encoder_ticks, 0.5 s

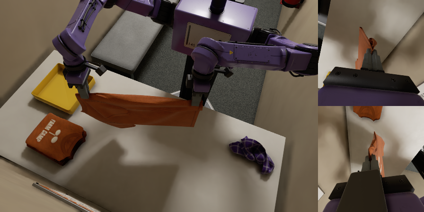R joints 136 39 48 68 -24 -100 118, 615 -325 412, 20 7 -98, -92 -33 -21, 6. L joints 128 25 80 95 -30 -114 34, 481 60 413, 20 7 -98, 92 33 21, 5. Torso joints 775. Base. Camera 909 80 1093, -46 -17 -87, -39 92 2
3597,2492,2589,2816,1776,909,3389,6,3506,2335,2955,3124,1706,750,2436,5,775,0,0,2048

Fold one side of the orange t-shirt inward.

3570,2429,2593,2778,1750,995,3419,4,3448,2378,2973,3064,1596,746,2298,3,774,0,0,2048
